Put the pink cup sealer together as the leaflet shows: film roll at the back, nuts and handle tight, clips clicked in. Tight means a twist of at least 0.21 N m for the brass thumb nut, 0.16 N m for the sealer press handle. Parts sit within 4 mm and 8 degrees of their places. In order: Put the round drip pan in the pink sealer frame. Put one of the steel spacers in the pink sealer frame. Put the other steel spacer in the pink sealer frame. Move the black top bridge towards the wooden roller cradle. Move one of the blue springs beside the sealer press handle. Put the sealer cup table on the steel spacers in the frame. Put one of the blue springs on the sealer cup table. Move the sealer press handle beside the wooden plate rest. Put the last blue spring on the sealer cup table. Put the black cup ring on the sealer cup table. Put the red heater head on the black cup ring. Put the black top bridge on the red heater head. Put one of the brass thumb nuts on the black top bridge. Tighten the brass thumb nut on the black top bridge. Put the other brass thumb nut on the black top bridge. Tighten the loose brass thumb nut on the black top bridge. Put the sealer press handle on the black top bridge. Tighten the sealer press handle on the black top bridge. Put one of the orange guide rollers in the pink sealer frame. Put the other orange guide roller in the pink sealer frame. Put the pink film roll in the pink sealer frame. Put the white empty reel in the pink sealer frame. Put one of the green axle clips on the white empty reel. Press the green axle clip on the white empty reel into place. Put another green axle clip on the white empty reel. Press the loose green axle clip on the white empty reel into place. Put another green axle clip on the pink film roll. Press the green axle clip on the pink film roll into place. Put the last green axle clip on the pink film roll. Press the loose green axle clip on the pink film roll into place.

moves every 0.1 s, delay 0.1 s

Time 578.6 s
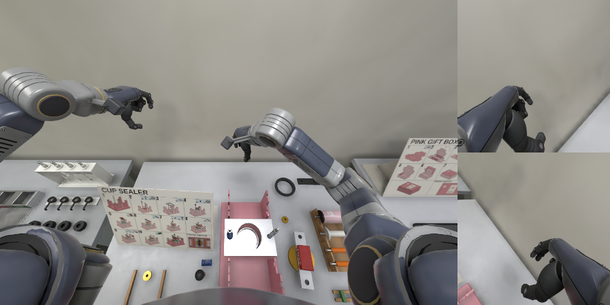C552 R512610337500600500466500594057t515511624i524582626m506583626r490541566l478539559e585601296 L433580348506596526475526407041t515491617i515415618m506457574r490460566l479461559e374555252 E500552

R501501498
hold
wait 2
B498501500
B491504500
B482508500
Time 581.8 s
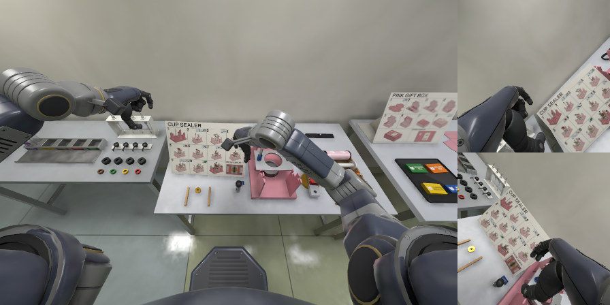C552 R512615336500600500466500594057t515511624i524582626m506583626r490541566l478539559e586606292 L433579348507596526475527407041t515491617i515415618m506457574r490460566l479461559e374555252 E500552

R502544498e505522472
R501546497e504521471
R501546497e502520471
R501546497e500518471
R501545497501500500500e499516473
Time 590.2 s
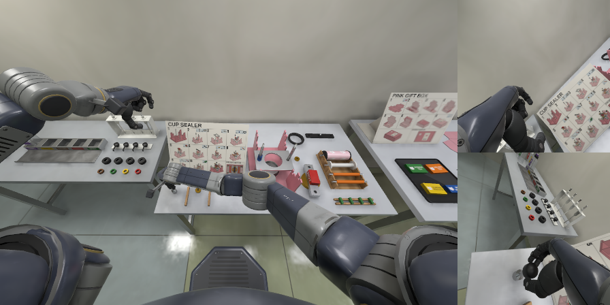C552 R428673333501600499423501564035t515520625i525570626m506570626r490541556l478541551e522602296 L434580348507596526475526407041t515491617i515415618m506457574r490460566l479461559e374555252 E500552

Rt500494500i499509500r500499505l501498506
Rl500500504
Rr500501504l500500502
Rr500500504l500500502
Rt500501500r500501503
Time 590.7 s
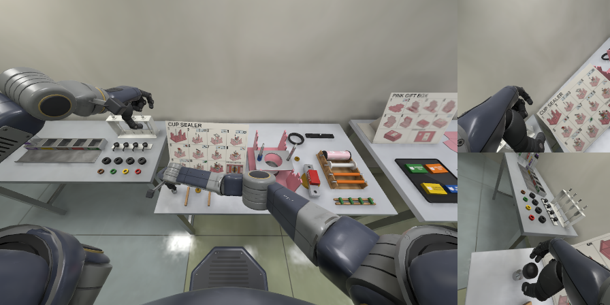C552 R428673333501600499423501564050t515514625i524579626m506579626r490541564l478540557e522602296 L434580348507596526475526407041t515491617i515415618m506457574r490460566l479461559e374555252 E500552

Rr500500502
Rl501500501
R502488499
R502473499l500500501
R510469500501502498500l500499501
R523476502502506495500
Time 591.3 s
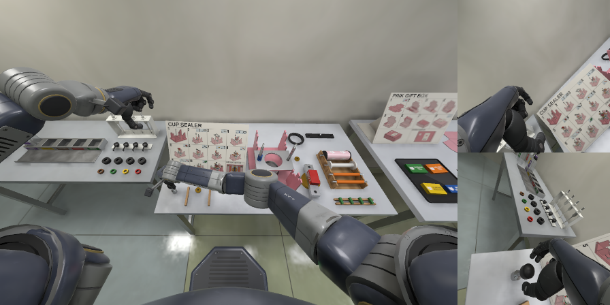C552 R429665333501600499424501565049t515515625i524579626m506579626r490541566l478540559e526601298 L434580348507596526475526407041t515491617i515415618m506457574r490460566l479461559e374555252 E500552

R536489503503510493500
R545502504504512491500e524507504
R549509504504513490500e523508502
R550512505505514490500e521509499
R550512505505514490500e520509498
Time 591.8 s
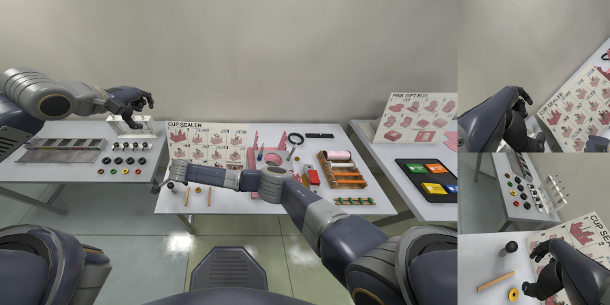C552 R451663336516599504439506579049t515515625i524579626m506579626r490540566l478539559e539605300 L434579348507596526475526407041t515491617i515415618m506457574r490460566l479461559e374555252 E500552

R549512505505513490500e518508497
R549512505505513489500e517508496
R550512505504514489500e515507496
R550512505504514490500e515507495
R549512506505513490500e515507495
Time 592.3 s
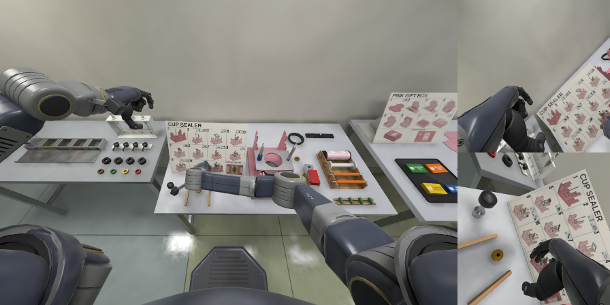C552 R478670340535594506463507593049t515515625i524579626m506579626r490540566l478539559e549610298 L434580348507596526475526407041t515491617i515415618m506457574r490460566l479461559e374555252 E500552

R549512506505513490500e513506495
R549512505505514490500e512506494
R547511505505513490500e511505495
R545511505504512491500
R537508505503510492500
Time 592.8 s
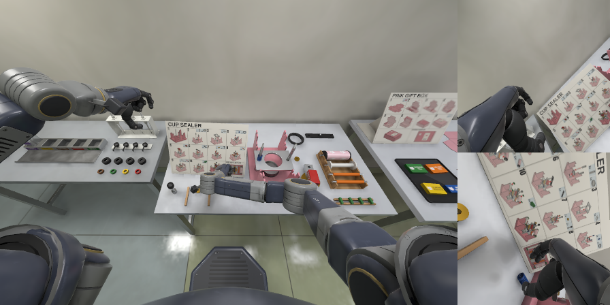C552 R505676344552585504488503599049t515515625i524579626m506579626r490540566l478539559e557614295 L433580348507596526475526407041t515491617i515415618m506457574r490460566l479461559e374555252 E500552

R527506503503507494500
R516503501502504497500
R507501500
R502499499500501499500
hold
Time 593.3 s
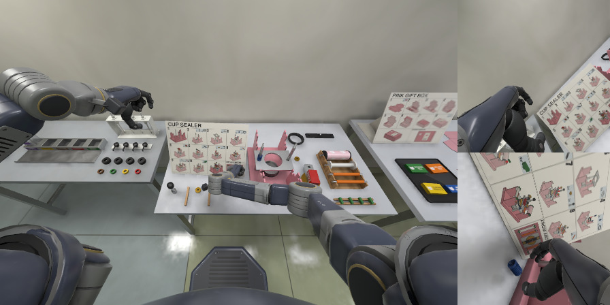C552 R515678345558581501498500600049t515515625i524579626m506579626r490540566l478539559e558614293 L433579348507596526475526407041t515491617i515415618m506457574r490460566l479461559e374555252 E500552

R500499499500500500500t500501500i500498500m500498500
R500508500t500509500i500490500m500490500
R500520499t500512500i500487500m500487500
R500525499t500512499i500486499m500486499
R500523499t500511499i500486499m500486499
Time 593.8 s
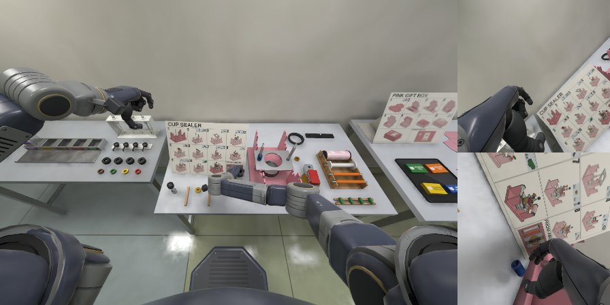C552 R515684345559581501498500600030t515524625i524568626m506568626r490540566l478539559e555616292 L433579348507596526475526407041t515491617i515415618m506457574r490460566l479461559e374555252 E500552

R501515499t500510500i500494500m500494500
R501506499t500506501m500495500
R501502499500499501500t502504499i499499499m500499499
Rt503512496i499495498m500495497r500500497l501501498
Rt504519492i499491496m500492495
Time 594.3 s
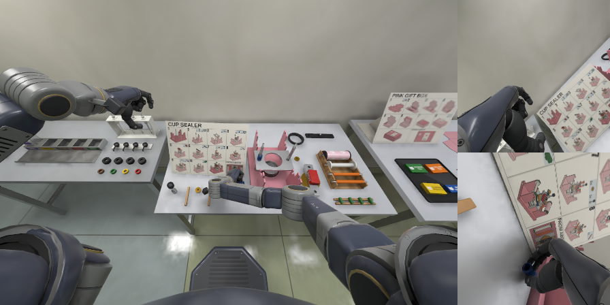C552 R515689345559581501498500600018t514528625i523561625m506560626r490540566l478539559e554616292 L433579348507596526475526407041t515491617i515415618m506457574r490460566l479461559e374555253 E500552

R501501499500500500500i499491497r500500497l501500497
Rt504521493i499489497m500491497r500500497l500500498
R501501498l500500498
Rr500500497l500500498
hold
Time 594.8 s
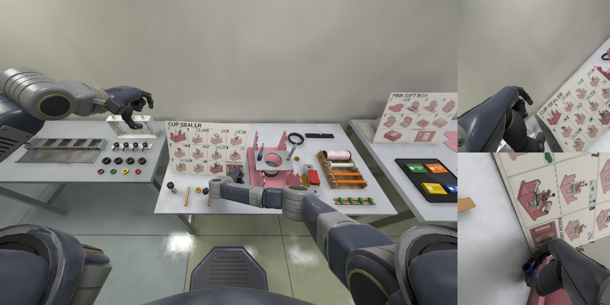C552 R515689345559581502498499600016t514529624i524560625m507559625r490540560l479540555e554616292 L433579348507596526475526407041t515491617i515415618m506457574r490460566l479461559e374555252 E500552

Rm499491496r500501497l501501498
hold
Rr500501497l500501498
R501491498e504496504
R501474498e510493507
R501457500r499501499l500501499e514492508
R501449499e514491509
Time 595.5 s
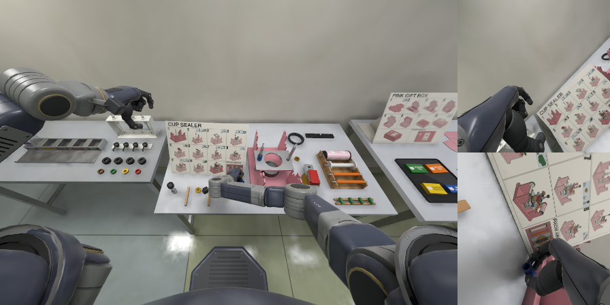C552 R515682345559581502497500600015t515529624i524560626m506559625r490541557l478541552e558614293 L433580348507596526475526407041t515491617i515415618m506457574r490460566l479461559e374555252 E500552

R501445499e511488511
R501444499e508486512
R501445499e505485513
R502445499e503484514
R504445500500500502500e505483513
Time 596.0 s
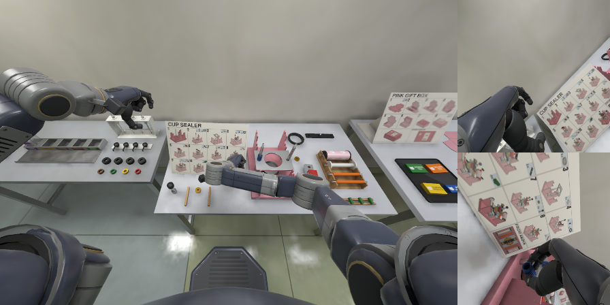C552 R515652345558581502497500600015t515529624i524560626m506559625r490542556l478542551e563607300 L433580348507596526475526407041t515491617i515415618m506457574r490460566l479461559e374555252 E500552

R508445502500501504500e510483511
R516448503500501509500e519486506
R525451505499500515500
R533460508499500519500
R538471509499500522500
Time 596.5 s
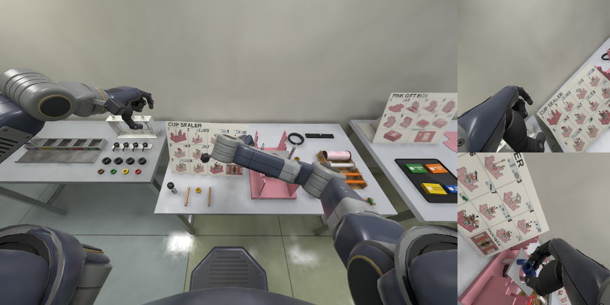C552 R523624347543590501497500600015t515529624i524560626m506559625r490542556l478542551e576602300 L433580348507596526475526407041t515491617i515415618m506457574r490460566l479461559e374555252 E500552

R540482510500501524500
R540490510500501524500
R540495509500500524500e527518461
R540497509500500525500e521517461
R541497510500501525500
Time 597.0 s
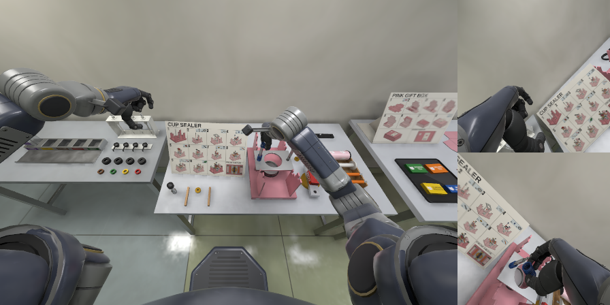C552 R542617353499600500498500600015t515529624i524560626m506559625r490542556l478542551e592611281 L433580348507596526475526407041t515491617i515415618m506457574r490460566l479461559e374555252 E500552

R541497510500501525500
R540498510500500524500
R540499510500500524500
R539499509500501525500
R539499509500501525500
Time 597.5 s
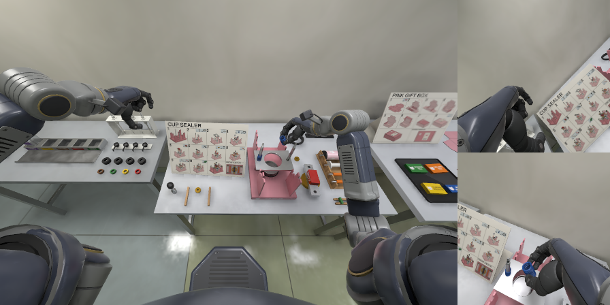C552 R562616359454589499499500600015t515529624i524560626m506559625r490542556l478542551e594616269 L433580348506596526475526407041t515491617i515415618m506457574r490460566l479461559e374555252 E500552

R538502509500500524500
R535506508501500522500e505496501
R525512506500501516500
R513518502500501508500
R503516500
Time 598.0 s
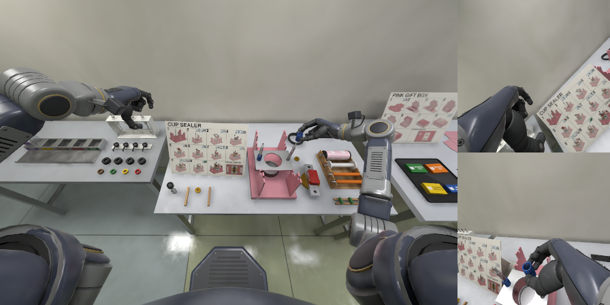C552 R578619364424565500500500600015t515529624i524560626m506559625r490542556l478542551e595615269 L433579348506596526475526407041t515491617i515415618m506457574r490460566l479461559e373555252 E500552

R500507499
hold
R500499499500500500500
Rt504520494i497488496m499492497r500501499
hold
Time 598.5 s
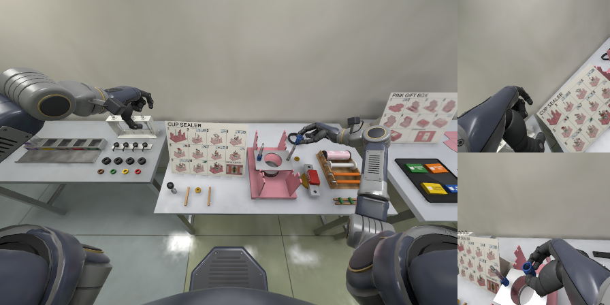C552 R579622364423564500500500600015t515529624i524560626m506559625r490542556l478542551e595616269 L433579348506596526475526407041t515491617i515415618m506457574r490460566l479461559e373555252 E500552

R500503499500500502500
R500508500501500504500
R499511501501500504500
R499512500
R500511499
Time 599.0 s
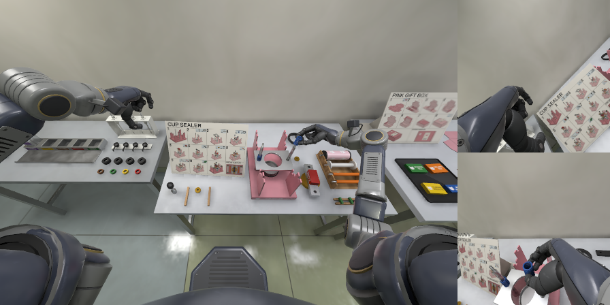C552 R578626365420561500500499600015t516530624i524561626m505558625r490543556l478542551e593617269 L433579348506596526475526407041t515491617i515415618m506457574r490460566l479461559e373555252 E500552

R500511499
R500507499t502520494
hold
R500500499
hold
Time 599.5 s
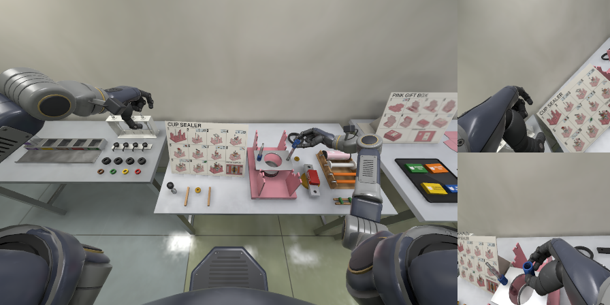C552 R578630365420560500500499600015t515530624i524561626m505558625r490543556l478542551e592618268 L433579348506596526475526407041t515491617i515415618m506457574r490460566l479461559e373555252 E500552

hold
hold
hold
R499499498
hold
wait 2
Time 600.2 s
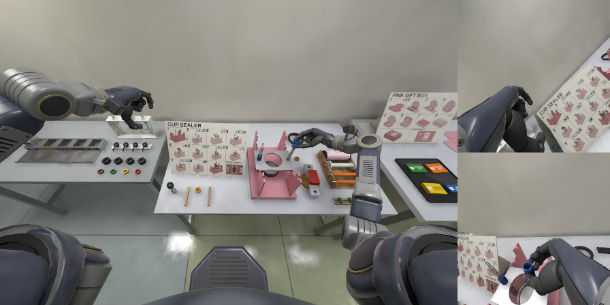C552 R578630365420561501500499600015t515530624i524561626m505558625r490543556l478542551e592618268 L433579348506596526475526407041t515491617i515415618m506457574r490460566l479461559e373555252 E500552

R499499499500500498500
R499499499501500496500
R500500499501500495500t502519494i498486495m501493497
R500501499501500494500
R500502499501500496500
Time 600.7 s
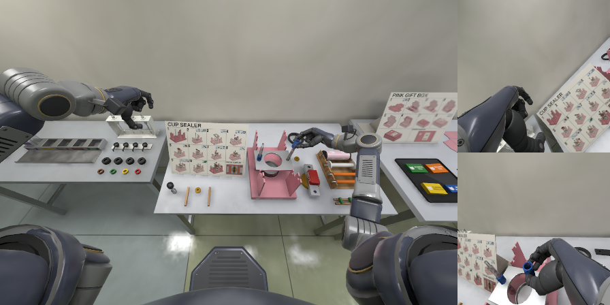C552 R578630365424565501500498600015t515530624i524561626m506558626r490543556l478542551e592618268 L433579348506596526475526407041t515491617i515415618m506457574r490460566l479461559e373555252 E500552

R500504499501500498500
R500505499
R500506499
R501499499
R501498499
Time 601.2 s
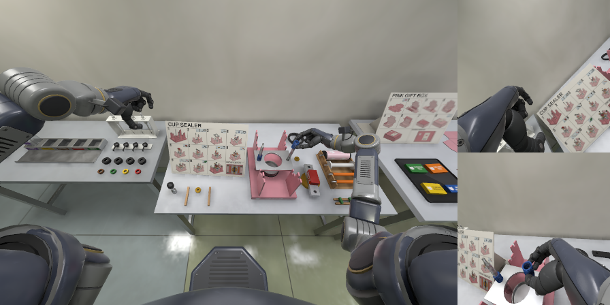C552 R578631365426567502499496600015t516530624i524561626m507558626r490543556l478542551e592618268 L433580348506596526475526407041t515491617i515415618m506457574r490460566l479461559e374555252 E500552

hold
hold
hold
hold
R500498499
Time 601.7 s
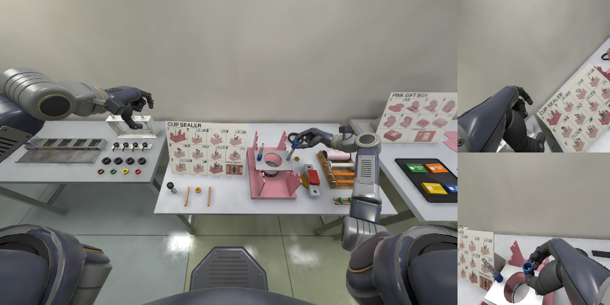C552 R578631365426568502499497600015t514530624i524560626m507558626r490543556l478542551e592618268 L433579348506596526475526407041t515491617i515415618m506457574r490460566l479461559e374555252 E500552

R500496499
hold
hold
hold
R500499499500500499500t504519494
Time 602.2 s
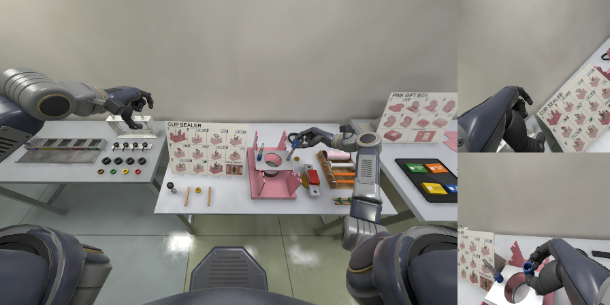C552 R578630365426568502499497600015t514530624i524560626m507559626r490543556l478542551e592618268 L433579348506596526475526407041t515491617i515415618m506457574r490460566l479461559e373555252 E500552

R500498499499500496500
R500499499499500495500
R500500499499500494500
R500502499499500495500
R500503499
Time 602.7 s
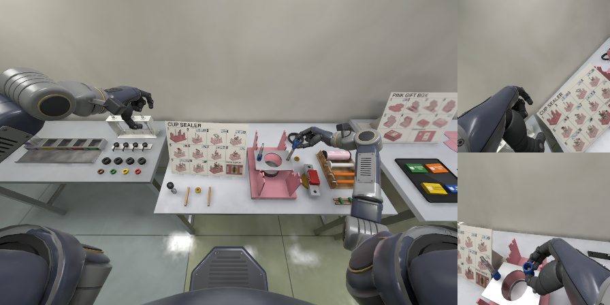C552 R579631365432574500499499600015t514530624i524560626m507558626r490543556l478542551e593618268 L433579348506596526475526407041t515491617i515415618m506457574r490460566l479461559e373555252 E500552

R500505499
R500505499
hold
hold
R499501499t505519494
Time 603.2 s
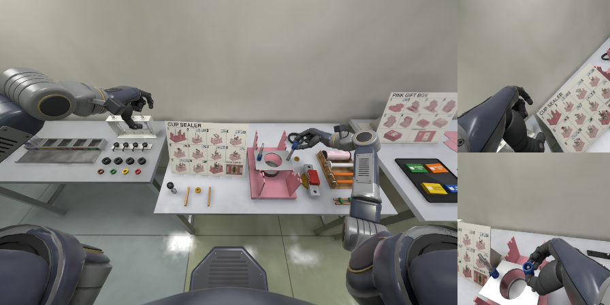C552 R579633365433574500499499600015t514530624i524560626m507558626r490543556l478542551e592618268 L433579348506596526475526407041t515491617i515415618m506457574r490460566l479461559e373555252 E500552

R500511499
R500523499
R500531499
R500533499
R500531499
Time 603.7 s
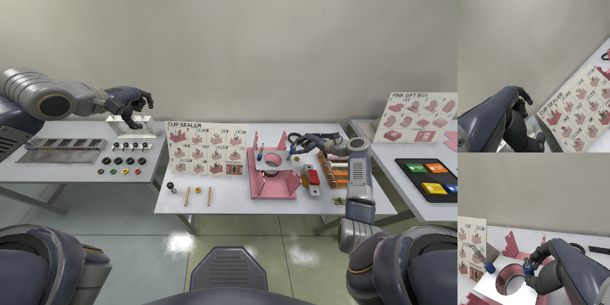C552 R579645365432574500499499600015t516530624i524561626m507558626r490543556l478542551e589620267 L433579348506596526475526407041t515491617i515415618m506457574r490460566l479461559e373555252 E500552

R500528498
R499522498
R499515499
R499507499
hold
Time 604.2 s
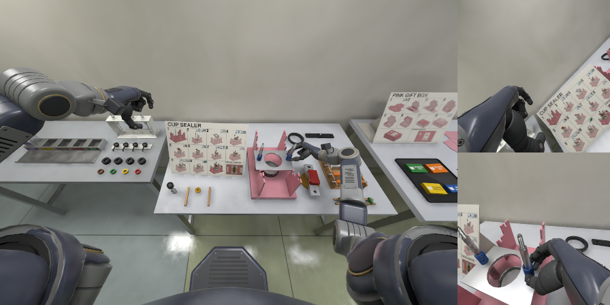C552 R578656365433574500499499600015t516530624i524561626m507558626r490543556l478542551e587622266 L433579348506596526475526407041t515491617i515415618m506457574r490460566l479461559e373555252 E500552

hold
Rt502510498i499493498m499496499
R500500498t501500500i500499500m500499500
Rt500499500i500502500m500502500
R501497499t500498500i500503500m501503500
R509485499t500496500i499503500m500504500e510494502
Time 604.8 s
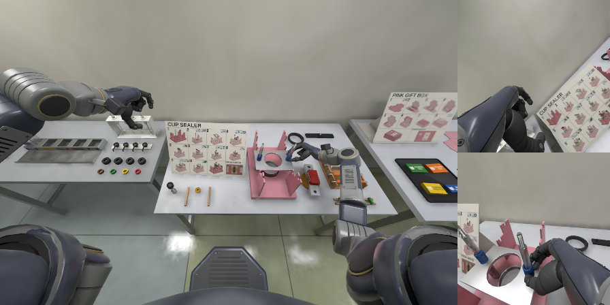C552 R579656364433574500499499600019t515528624i525563626m507560626r490543556l478542551e587622266 L433579348506596526475526407041t515491617i515415618m506457574r490460566l479461559e373555252 E500552

R517470499t500492500i499509500m500511500r500499502l500499501
R515457499i499510499m500512499r501497503l500500503
R507450499t500496500i500507499r500498506l500499504
R496448502500498497500m500504500r500499504
R485450505501497493500m499501500l501498505
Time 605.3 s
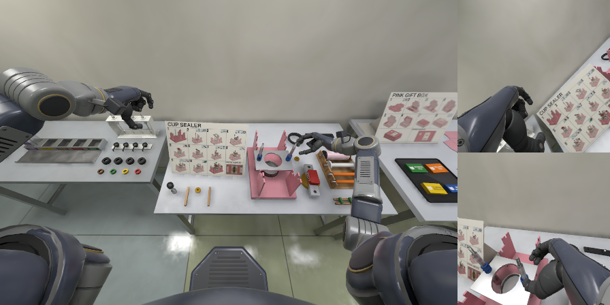C552 R583633365434575500498499600038t515520624i524573625m507573625r490540561l478541555e594617269 L433579348506596526475526407041t515491617i515415618m506457574r490460566l479461559e373555252 E500552

R469459510502495488500r500500502l501498503e508487515
R457470514503492484500r500500502l501499503e505486520
R451479517504491481500r500500502e500485525
R448483518504491479500r500500502e496483529
R447484517504491479500r500500502l500500501e494479533
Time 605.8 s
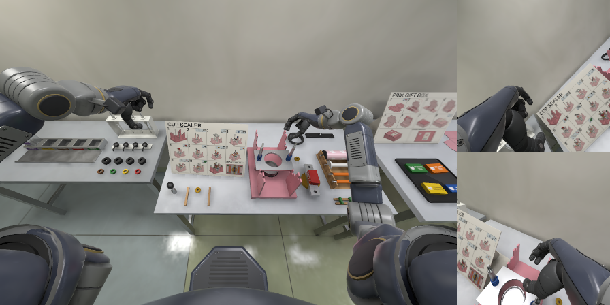C552 R562618373461592497484496599038t515520624i524573625m506573625r490540564l479539559e595609280 L433579348506596526475526407041t515491617i515415618m506457574r490460566l479461559e373555252 E500552

R448485516504491480500r500500502e491477535
R451486516505492481500e487475536
R455487514504492482500
R465489511503494486500
R476492507503496490500
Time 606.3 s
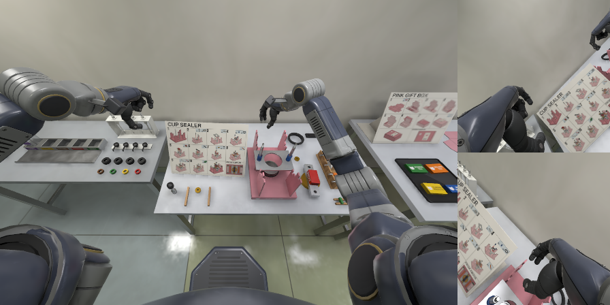C552 R538611381495600500468498595038t515520624i524573625m506573625r490540566l479539560e588596298 L433580348506596526475526407041t515491617i515415618m506457574r490460566l479461559e374555252 E500552

R488496503502498495500
hold
hold
hold
hold
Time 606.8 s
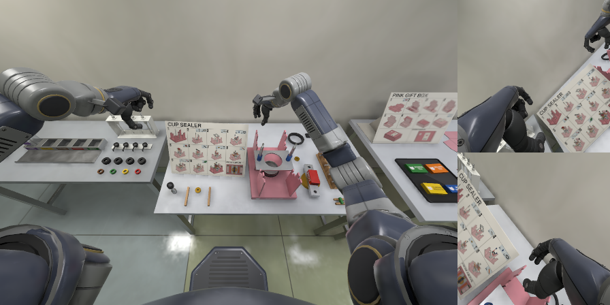C552 R535611383499600502466498594038t515520624i524573625m506573625r490540566l479539560e586594301 L433579348506596526475526407041t515491617i515415618m506457574r490460566l479461559e374555252 E500552

hold
Rt500499500i500503500m500501500
Rt499486501i500518499m500510500r500500506l500500501
Rt497466497i499537493m500528497r498507527l501499514
Rt498454488i498545486m499544490r495544548l497520540
Rt500460484i497538483m498541487r498579536l492562539
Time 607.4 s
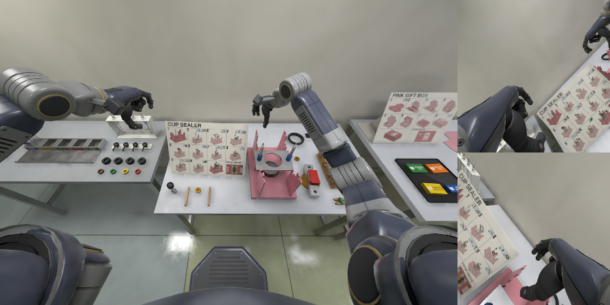C552 R535611383499600502466498594096t513489623i523608620m506600622r489548596l479539578e586594301 L433579348506596526475526407041t515491617i515415618m506457574r490460566l479461559e374555252 E500552

Rt501475484r501580510l489583509
Rt502489491m499515491r499544493l494561488
Rt501496495r500516493l499526483
Rr499508495l501508492
Rl500505495 B501498500
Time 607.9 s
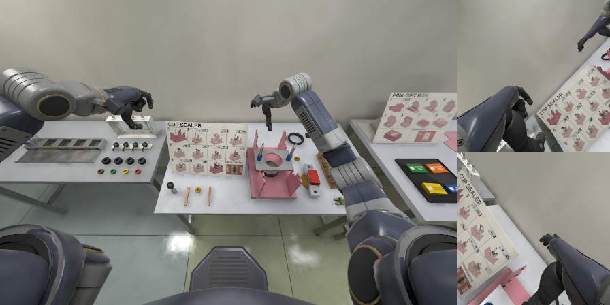C552 R535611383499600502466498594096t515464606i521629607m504630609r488627607l470621587e586594300 L433579348506596526475526407041t515491617i515415618m506457574r490460566l479461559e374555252 E500552

Rl500503496 B505492500
Rl500502498 B510482500
B515473500
B520464500
B524457500
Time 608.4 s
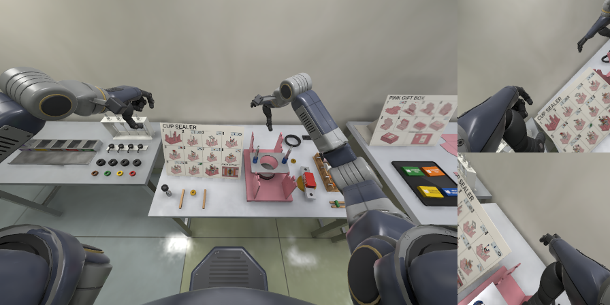C552 R536611383499600502466498594096t515464606i521629607m504630608r488631604l469625583e588594301 L434580348507596526475527407041t515491617i515415618m506457574r490460566l479461559e375555253 E500552

B527451501
B529447501
B531444500
B532443500
B532442500
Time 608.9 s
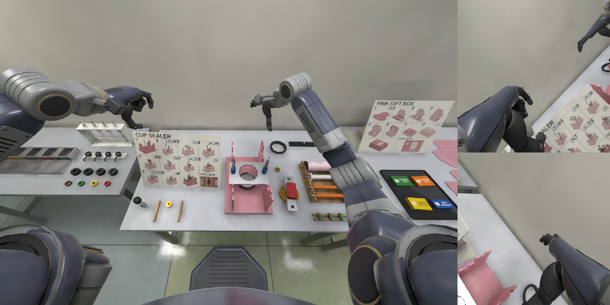C552 R535611383499600502466498594096t515464606i521629607m504630608r488631604l469625583e587594301 L433579348507596526475526407041t515491617i515415618m506457574r490460566l479461559e374555252 E500552

B531444500
B529447500
B527451500
B524457500
B520464501
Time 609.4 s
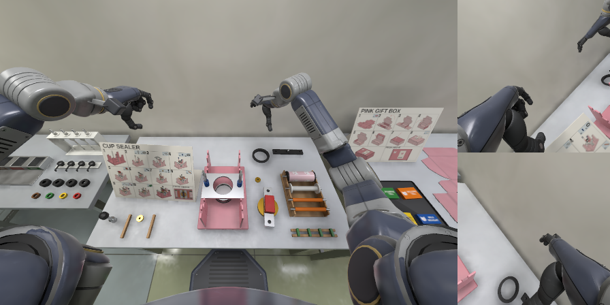C552 R535611382499600502466498594096t515464606i521629607m504630608r488631604l469625583e586594300 L433579348506597525475526407041t515491617i515415618m506457574r490460566l479461559e373555251 E500552

B515472501
B510481500
B505491500
hold
hold
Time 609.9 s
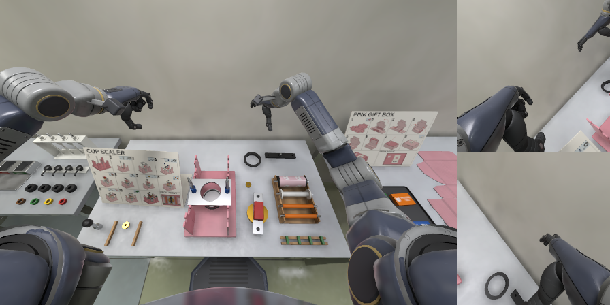C552 R534611382499600502466498594096t515464606i521629607m504630608r488631604l469625583e585594300 L433579347506596526475526407041t515491617i515415618m506457574r490460566l479461559e373555251 E500552

hold
hold
hold
hold
hold
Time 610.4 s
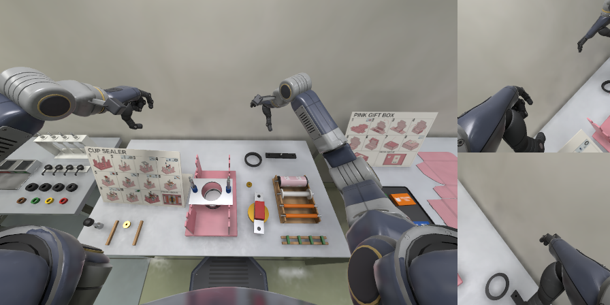C552 R535611383499600502466498594096t515464606i521629607m504630608r488631604l469625583e586594300 L433579348506596525475526407041t515491617i515415618m506457574r490460566l479461559e373555252 E500552

hold
hold
R500502499t500501501i500499501m500499501r500499501l500499501
R501516499t500507507i500495504m500495504r500491508l502493508
R502531499t500510509i500495505r500490509l502492509
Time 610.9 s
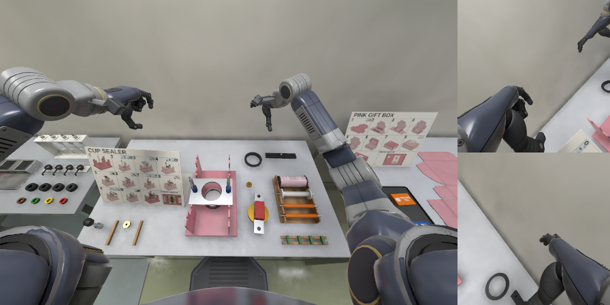C552 R535613383499600502466498594096t515466608i521628609m504629610r488629606l470623586e586596300 L433579348506596526475526407041t515491617i515415618m506457574r490460566l479461559e374555252 E500552

R502542500t500506506i500495504m500495504r500495504l501496504
R501548500t500501501i500495504m500495504r500497502l501498502
R501550499t500499500i500495504m500495504e496520486
R502550499t500501500e496517487
R502550499t500502501i500499500m499500500l500499501e494516488
